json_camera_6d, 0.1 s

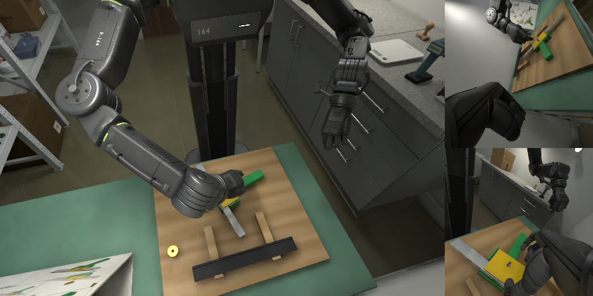R 6 106 598, -11 45 89, 83 -44 33, 38, tips 13 5 96, 13 74 97, 5 36 62, -8 34 55, -18 32 50. L 300 -3 640, 20 77 60, 57 -59 57, 0, tips 20 -40 69, 14 -42 105, 5 -37 64, -9 -34 57, -19 -33 53. Base. Camera 613, -2 -61 -79
{"right": {"position": [0.006, 0.106, 0.598], "rotation": [-0.540, -0.778, 0.323, 0.834, -0.442, 0.329], "gripper": 0.038, "thumb": [0.013, 0.005, 0.096], "index": [0.013, 0.074, 0.097], "middle": [0.005, 0.036, 0.062], "ring": [-0.008, 0.034, 0.055], "little": [-0.018, 0.032, 0.050]}, "left": {"position": [0.300, -0.003, 0.640], "rotation": [-0.798, -0.225, 0.559, 0.567, -0.592, 0.572], "gripper": 0.000, "thumb": [0.020, -0.040, 0.069], "index": [0.014, -0.042, 0.105], "middle": [0.005, -0.037, 0.064], "ring": [-0.009, -0.034, 0.057], "little": [-0.019, -0.033, 0.053]}, "base": [0.000, 0.000, 0.000]}

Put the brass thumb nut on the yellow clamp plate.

{"right": {"position": [0.006, 0.106, 0.598], "rotation": [-0.540, -0.778, 0.323, 0.834, -0.442, 0.330], "gripper": 0.039, "thumb": [0.013, 0.004, 0.097], "index": [0.013, 0.076, 0.099], "middle": [0.005, 0.036, 0.064], "ring": [-0.008, 0.034, 0.055], "little": [-0.018, 0.033, 0.050]}, "left": {"position": [0.300, -0.003, 0.640], "rotation": [-0.799, -0.225, 0.558, 0.567, -0.591, 0.573], "gripper": 0.000, "thumb": [0.019, -0.038, 0.067], "index": [0.015, -0.040, 0.104], "middle": [0.006, -0.036, 0.062], "ring": [-0.009, -0.034, 0.056], "little": [-0.018, -0.033, 0.051]}, "base": [0.000, 0.000, 0.000]}
